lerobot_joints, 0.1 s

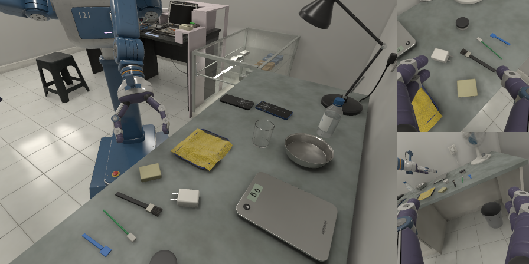R joints 128 61 101 69 -55 -50, 576 -310 950, 68 72 -11, 64 -67 -37, 126, tips 0 -75 146, 12 74 147, -12 74 147. L joints 131 -12 92 34 12 63, 750 173 963, 76 9 -65, 0 -99 -13, 101, tips 0 60 146, 12 -59 147, -12 -59 147. Torso joints 706. Camera 1218 226 1316, -77 15 -61, 18 98 2
{"right_j1.pos": 128.5, "right_j2.pos": 60.8, "right_j3.pos": 101.1, "right_j4.pos": 69.2, "right_j5.pos": -55.1, "right_j6.pos": -49.6, "right_grip.pos": 100, "right_thumb_x.pos": 0.0, "right_thumb_y.pos": -74.9, "right_thumb_z.pos": 145.6, "right_index_x.pos": 11.5, "right_index_y.pos": 73.7, "right_index_z.pos": 146.7, "right_middle_x.pos": -11.5, "right_middle_y.pos": 73.7, "right_middle_z.pos": 146.7, "left_j1.pos": 131.1, "left_j2.pos": -12.1, "left_j3.pos": 91.8, "left_j4.pos": 34.4, "left_j5.pos": 12.1, "left_j6.pos": 62.8, "left_grip.pos": 80, "left_thumb_x.pos": 0.0, "left_thumb_y.pos": 59.9, "left_thumb_z.pos": 145.6, "left_index_x.pos": 11.5, "left_index_y.pos": -58.6, "left_index_z.pos": 146.5, "left_middle_x.pos": -11.5, "left_middle_y.pos": -58.5, "left_middle_z.pos": 146.5, "t1.pos": 706.2}

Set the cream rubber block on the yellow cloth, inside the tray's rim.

{"right_j1.pos": 128.3, "right_j2.pos": 60.6, "right_j3.pos": 101.1, "right_j4.pos": 69.5, "right_j5.pos": -55.3, "right_j6.pos": -49.8, "right_grip.pos": 100, "right_thumb_x.pos": 0.0, "right_thumb_y.pos": -74.9, "right_thumb_z.pos": 145.6, "right_index_x.pos": 11.5, "right_index_y.pos": 73.6, "right_index_z.pos": 146.8, "right_middle_x.pos": -11.5, "right_middle_y.pos": 73.6, "right_middle_z.pos": 146.8, "left_j1.pos": 129.1, "left_j2.pos": -12.0, "left_j3.pos": 91.2, "left_j4.pos": 32.6, "left_j5.pos": 13.4, "left_j6.pos": 64.7, "left_grip.pos": 80, "left_thumb_x.pos": 0.0, "left_thumb_y.pos": 58.9, "left_thumb_z.pos": 145.6, "left_index_x.pos": 11.5, "left_index_y.pos": -59.0, "left_index_z.pos": 147.1, "left_middle_x.pos": -11.5, "left_middle_y.pos": -58.9, "left_middle_z.pos": 147.1, "t1.pos": 706.1}
